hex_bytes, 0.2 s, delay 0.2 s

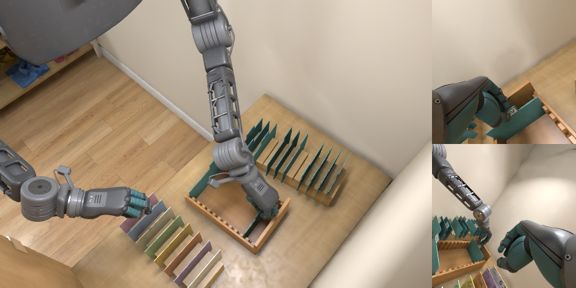R -228 763 284, 50 86 0, 86 -50 1, 10, tips 15 34 124, 24 59 125, 6 59 126, -10 40 66. L 69 941 337, 5 100 -2, -76 5 64, 6, tips 15 -36 124, 24 -57 125, 6 -57 125, -11 -42 57. Base. Camera 1063, -6 86 51, 100 7 0

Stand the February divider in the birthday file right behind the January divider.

800800800800800800E6D8008008008008008008008008008008008008057FD740800800800E927FE812800800800800800800800802805828800800800
